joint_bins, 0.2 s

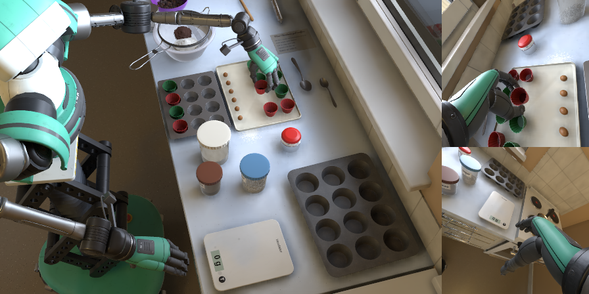R joints 27 146 -54 136 -44 13 163, 298 -436 192, 0 0 -100, 100 0 0, 96, tips 15 -12 123, 21 106 124, 4 106 125, -13 107 122, -28 104 102. L joints 64 32 -54 56 79 -60 -34, 645 204 70, 0 0 -100, -71 71 0, 41, tips 15 -18 124, 24 -73 126, 6 -74 125, -10 -40 65, -21 -39 58. Torso joints 352. Base. Camera 421 -931 1338, 4 58 -82, 99 -10 -2

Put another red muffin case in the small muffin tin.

128 127 128 127 128 128 128 255 128 128 128 128 128 128 128 128 128 128 128 128 128 128 128 111 160 130 179 128 129 151 101 128 127 128 128 128 128 128 129 128 128 128 128 128 128 128 128 128 128 128
